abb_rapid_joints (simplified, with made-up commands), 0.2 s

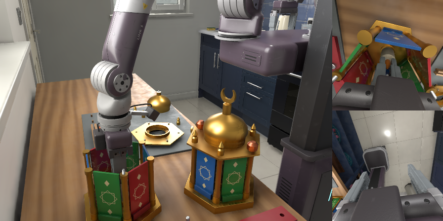R joints 13 0 24 122 0 35 -13, 329 -248 329, 0 0 -100, 0 -100 0, 94. L joints 111 51 32 72 0 24 -23, -93 594 94, 0 1 -100, 100 -4 0, 13. Torso joints 862. Base. Camera -602 691 464, 85 -36 -39, -39 -92 0
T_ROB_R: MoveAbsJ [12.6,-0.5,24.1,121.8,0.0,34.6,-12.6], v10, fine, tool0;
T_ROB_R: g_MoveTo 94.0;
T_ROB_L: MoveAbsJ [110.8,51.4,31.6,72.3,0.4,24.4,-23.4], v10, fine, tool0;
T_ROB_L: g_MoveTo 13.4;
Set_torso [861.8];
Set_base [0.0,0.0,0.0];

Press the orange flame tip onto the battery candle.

T_ROB_R: MoveAbsJ [12.5,-0.4,24.2,121.8,0.0,34.4,-12.6], v10, fine, tool0;
T_ROB_L: MoveAbsJ [110.8,51.5,31.5,72.2,0.4,24.5,-23.4], v10, fine, tool0;
T_ROB_L: g_MoveTo 0.2;
Set_base [0.0,-0.3,0.0];
